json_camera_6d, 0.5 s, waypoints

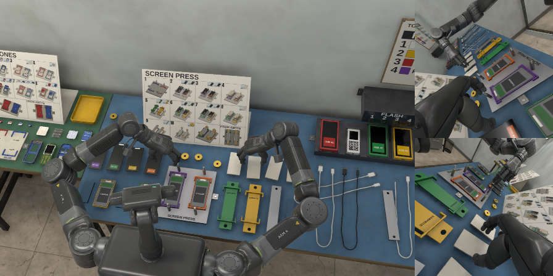R 174 89 1858, 4 57 82, -99 -8 10, 56, tips 15 12 124, 24 82 126, 6 82 125, -10 40 66, -21 39 60. L -159 85 1842, 8 57 82, -98 -10 17, 64, tips 15 -7 124, 24 -86 125, 7 -86 126, -10 -41 65, -21 -39 59. Base. Camera 1635, -6 -57 -82
{"right": {"position": [0.174, 0.089, 1.858], "rotation": [-0.126, 0.819, -0.560, -0.991, -0.082, 0.102], "gripper": 0.056, "thumb": [0.015, 0.012, 0.124], "index": [0.024, 0.082, 0.126], "middle": [0.006, 0.082, 0.125], "ring": [-0.010, 0.040, 0.066], "little": [-0.021, 0.039, 0.060]}, "left": {"position": [-0.159, 0.085, 1.842], "rotation": [-0.183, 0.815, -0.549, -0.980, -0.103, 0.173], "gripper": 0.064, "thumb": [0.015, -0.007, 0.124], "index": [0.024, -0.086, 0.125], "middle": [0.007, -0.086, 0.126], "ring": [-0.010, -0.041, 0.065], "little": [-0.021, -0.039, 0.059]}, "base": [0.000, 0.000, 0.000]}

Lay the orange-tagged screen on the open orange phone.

{"right": {"position": [0.174, 0.089, 1.858], "rotation": [-0.126, 0.819, -0.560, -0.991, -0.082, 0.103], "gripper": 0.056, "thumb": [0.015, 0.011, 0.124], "index": [0.024, 0.082, 0.126], "middle": [0.006, 0.082, 0.125], "ring": [-0.010, 0.040, 0.066], "little": [-0.021, 0.039, 0.060]}, "left": {"position": [-0.215, 0.067, 1.901], "rotation": [-0.181, 0.814, -0.552, -0.980, -0.104, 0.167], "gripper": 0.064, "thumb": [0.015, -0.007, 0.124], "index": [0.024, -0.086, 0.125], "middle": [0.007, -0.086, 0.126], "ring": [-0.010, -0.041, 0.066], "little": [-0.022, -0.039, 0.059]}, "base": [0.000, 0.000, 0.000]}
